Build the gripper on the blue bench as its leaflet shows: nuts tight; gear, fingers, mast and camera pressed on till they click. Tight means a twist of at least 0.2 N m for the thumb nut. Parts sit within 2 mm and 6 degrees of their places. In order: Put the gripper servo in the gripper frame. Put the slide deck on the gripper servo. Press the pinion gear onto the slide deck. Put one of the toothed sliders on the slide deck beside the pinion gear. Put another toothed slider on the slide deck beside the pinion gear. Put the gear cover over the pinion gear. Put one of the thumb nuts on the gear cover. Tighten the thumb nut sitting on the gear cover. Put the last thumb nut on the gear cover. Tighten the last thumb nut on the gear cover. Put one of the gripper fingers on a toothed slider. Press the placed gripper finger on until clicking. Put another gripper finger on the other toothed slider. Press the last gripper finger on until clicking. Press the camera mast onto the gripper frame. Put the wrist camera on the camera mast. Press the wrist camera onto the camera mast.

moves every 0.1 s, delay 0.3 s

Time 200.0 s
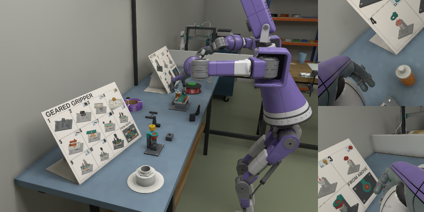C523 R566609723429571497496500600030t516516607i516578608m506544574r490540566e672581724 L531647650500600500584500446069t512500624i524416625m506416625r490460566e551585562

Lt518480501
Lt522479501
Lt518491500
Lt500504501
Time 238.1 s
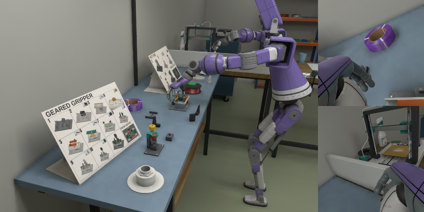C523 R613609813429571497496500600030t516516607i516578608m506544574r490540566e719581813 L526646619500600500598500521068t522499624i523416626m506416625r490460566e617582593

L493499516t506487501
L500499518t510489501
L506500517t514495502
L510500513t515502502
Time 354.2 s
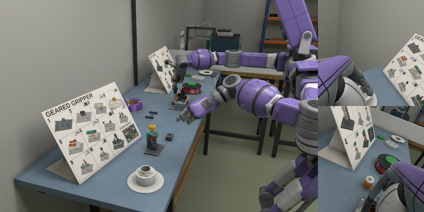C523 R524630632476597510531498595027t515517625i515575626m506544574r490540566e603584611 L523610475444571543562500579016t514475624i515431625m506456574r490460566e609581414

R504501512
R503504509i500500499
R502508506
R501510503
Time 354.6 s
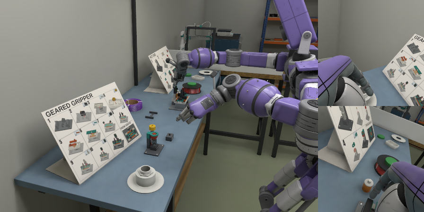C523 R526630636475597508531500595028t515517625i515577626m506544574r490540566e605583614 L523609476444571543562500579016t514475624i515431625m506456574r490460566e609581414

R501510501
R500508500
R500505500
R500503500
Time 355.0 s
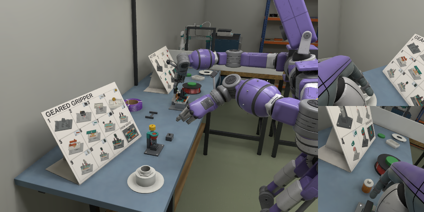C523 R527633639475597508531500595028t515517625i515577625m506544574r490540566e606585616 L523609476444571543562500579016t514475624i515431625m506456574r490460566e609581414

hold
hold
hold
Rt500505500i500495500
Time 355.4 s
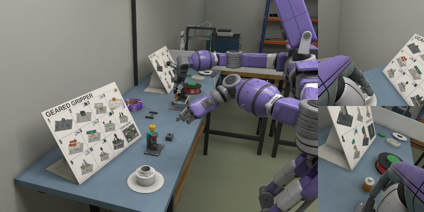C523 R526635639475597508531500595028t515517625i515577625m506544574r490540566e606586616 L523609476444571543562500579016t514475624i515431625m506456574r490460566e609581414

hold
Rt500505500i500495500
Rt500505500i500496500
Rt500505500i500496500
Rt500500499i500496500
Rt500499500i500495500
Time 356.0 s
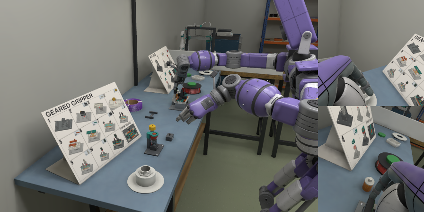C523 R527635639475597508531500595021t515522625i515572625m506544574r490540566e606586616 L523609476444571543562500579016t514475624i515431625m506456574r490460566e609581414

Rt500502500i500499500
Rt501509499i501495499m500500499r500500499
Rt501515497i501491498m500500497r500500497
Rt501517496i501487497
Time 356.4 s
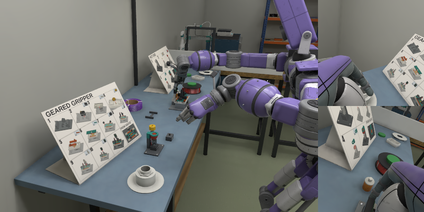C523 R526635638475597508531500595018t515523624i515568626m506544574r490540566e606586616 L523609476444571543562500579016t514475624i515431625m506456574r490460566e609581414

Rt501515496i501487496m500500497r500500497
Rt501516496i502486496m500500497r500500497
Rm500500497r500500497
Rm500500497r500500497
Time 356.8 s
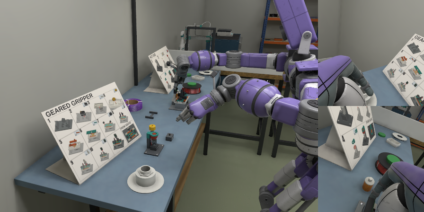C523 R526635638475597508531500595015t515526624i515567625m506544571r490541563e606586616 L523609475444571543562500579016t514475624i515431625m506456574r490460566e609581414

hold
Rm500500497r500501497
hold
R500498500m500500497
R500496500m500501498r500501499
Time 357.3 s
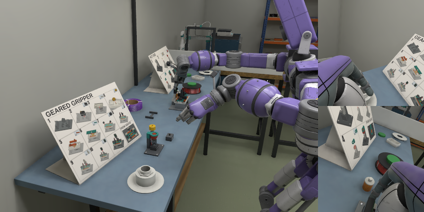C523 R526635638475597508531500595015t515525625i515567625m506544567r490541559e606586616 L523609476444571543562500579016t514475624i515431625m506456574r490460566e609581414

R500495501
R500495500
hold
hold
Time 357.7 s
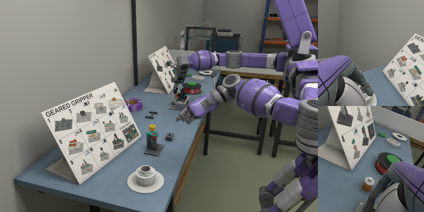C523 R526635638476597508531500595015t515525625i515567625m506544563r490542557e606586616 L523610476444571543562500579016t514475624i515431625m506456574r490460566e609581414

Rt501508498i501493498
R501498500t501500500i501500500
R501499500t500499500i500501500
R501501500t500499500i500501500
Rt500499500i500502500
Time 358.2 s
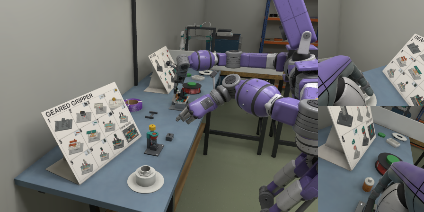C523 R526634638475597508531500595016t514525625i515567625m506545563r490542556e606586616 L523609476444571543562500579016t514475624i515431625m506456574r490460566e609581414

Rt500498500i500503500
R501498500t501491499i500508500m500499504r500499504
R502492499t501488499i500513500m500500506r500498506
R503483499t500485500i500516500m500500506r500498506
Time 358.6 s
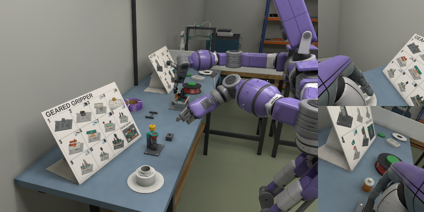C523 R526634639475597508531500595020t514522625i515570625m506545563r490542556e606585616 L523609476444571543562500579016t514475624i515431625m506456574r490460566e609581414

R504475498t500484500i500517500m500500506r500499505
R510468497m500499505r500500504
R515460495
R522457493
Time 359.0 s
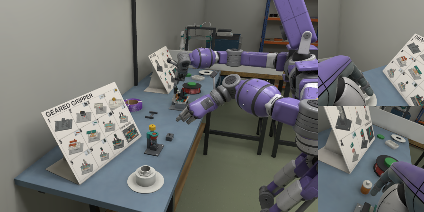C523 R527629638475597508531500595042t515508624i515586626m506545569r490540563e606584617 L523610476444571543562500579016t514475624i515431625m506456574r490460566e609581414

R526455491m500500501e517470518
R528455491e518461515
R527458492e519460511
R521469494e516467506
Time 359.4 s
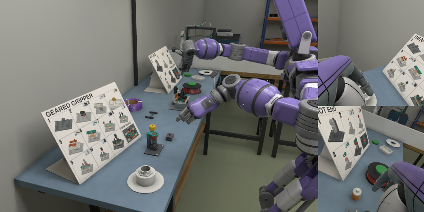C523 R535612636475596508531500595055t515499624i515594625m506544574r490540566e611576623 L523610476444571543562500579016t514475624i515431625m506456574r490460566e609581414

R514480496e510477502
R506490498
hold
R500500500
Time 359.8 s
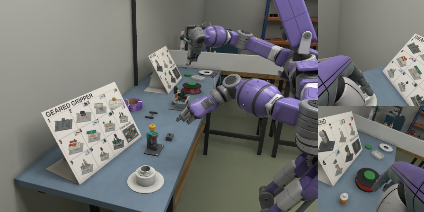C523 R545596633475596508531500595055t515499624i515594625m506544574r490540566e619561629 L523609475444571543562500579016t514475624i515431625m506456574r490460566e609581414

hold
hold
hold
hold
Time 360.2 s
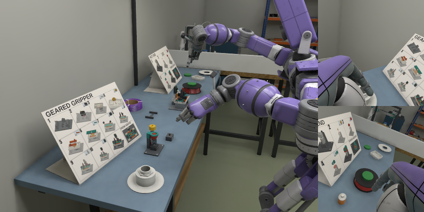C523 R546595632475597508531500595055t515499624i515594625m506544574r490540566e620558629 L523610476444571543562500579016t514475624i515431625m506456574r490460566e609581414

hold
hold
hold
hold
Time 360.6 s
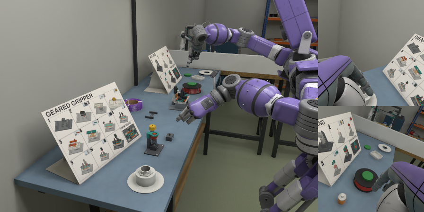C523 R546595632475597508531500595055t515499624i515594625m506544574r490540566e620558629 L523609476444571543562500579016t514475624i515431625m506456574r490460566e609581414

hold
hold
hold
hold
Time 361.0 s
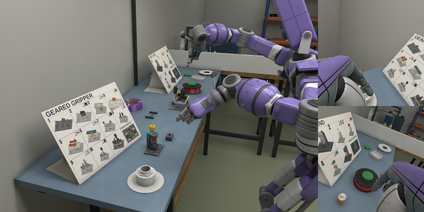C523 R546595632475597508531500595055t515499624i515594625m506544574r490540566e620558629 L523609476444571543562500579016t514475624i515431625m506456574r490460566e609581414

done
